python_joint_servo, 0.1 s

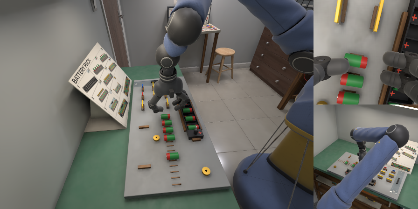R joints -30 136 24 114 -71 28 -22, 632 -487 893, -12 -14 -98, -94 35 6, 44, tips 0 -34 159, 15 32 160, -15 32 160. Torso joints 469. Base. Camera 930 -92 1332, -40 -66 -64, -83 55 -5
arm.servo_j([-0.530, 2.367, 0.413, 1.988, -1.239, 0.490, -0.382])
arm.gripper.move(0.044)
arm.move_thumb(0.000, -0.034, 0.159)
arm.move_index(0.015, 0.032, 0.160)
arm.move_middle(-0.015, 0.032, 0.160)
torso.move(0.469)
base.move(0.000, 0.000, 0.000)

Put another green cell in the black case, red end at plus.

arm.servo_j([-0.563, 2.431, 0.404, 1.969, -1.247, 0.454, -0.436])
arm.move_thumb(0.000, -0.035, 0.159)
arm.move_index(0.015, 0.033, 0.160)
